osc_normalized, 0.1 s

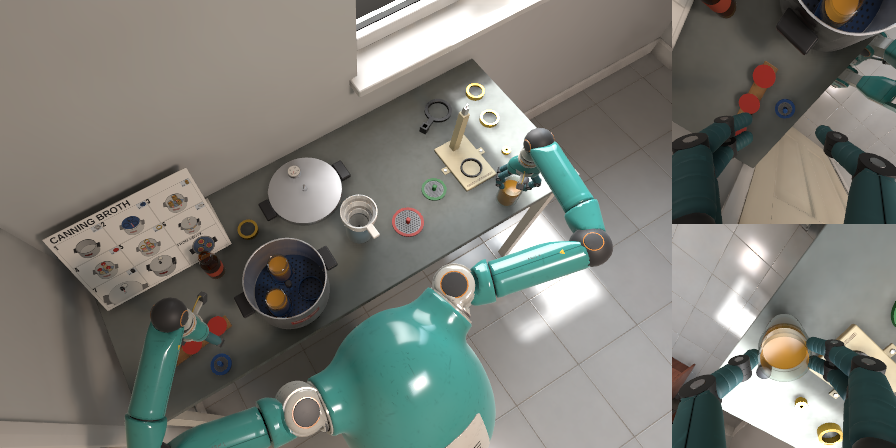R 245 -639 97, -1 -1 -100, 80 59 -1, 50, tips 0 -34 145, 12 32 146, -12 33 146. L 379 333 220, 0 0 -100, -87 -50 0, 69, tips 0 44 145, 12 -43 147, -12 -43 147. Base. Camera -39 151 1424, 35 -20 -92, -59 -81 -5

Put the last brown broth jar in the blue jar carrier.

[0.000, -0.001, 0.086, 0.000, 0.000, 0.000, 0.44, 0.000, 0.000, 0.000, 0.000, 0.000, 0.000, 0.000, 0.000, 0.000, 0.000, 0.000, 0.000, 0.000, 0.000, 0.000, -0.11, 0.000, 0.000, 0.000, 0.000, 0.000, 0.000, 0.000, 0.000, 0.000, 0.000, 0.000, 0.000]
